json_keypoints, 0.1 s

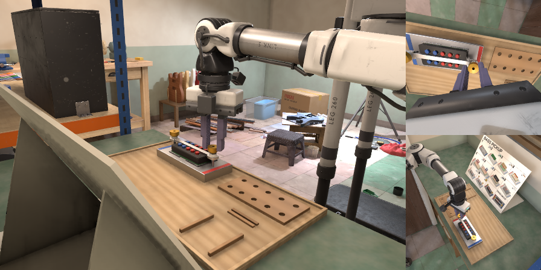R 610 -183 83, 0 0 -100, -36 93 0, 23. Camera 1039 275 316, -62 -71 -32, -76 65 1
{"arm": {"points": [610.2, -183.4, 202.7, 617.9, -203.1, 82.6, 602.1, -162.8, 82.8]}}

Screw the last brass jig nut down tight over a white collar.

{"arm": {"points": [610.6, -182.7, 201.9, 608.4, -199.9, 81.8, 612.8, -164.7, 81.9]}}
